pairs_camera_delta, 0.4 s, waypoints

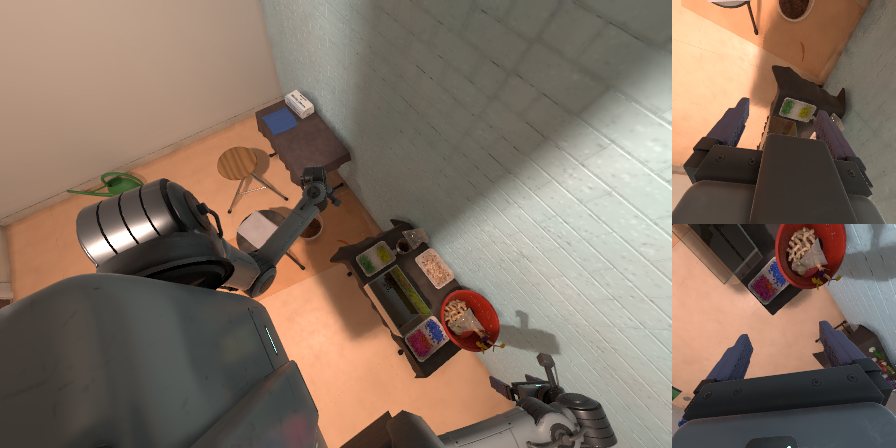R 513 460 651, 5 31 95, 100 -7 -3, 94. L -60 -76 924, 4 37 93, 76 -62 21, 94. Base. Camera 1308, 0 -36 -93

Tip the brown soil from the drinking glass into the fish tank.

R: position x=+0 y=+1 z=+0 | L: position x=+1 y=+1 z=+0 | base forward=+0 left=+1 turn_left=-9.6
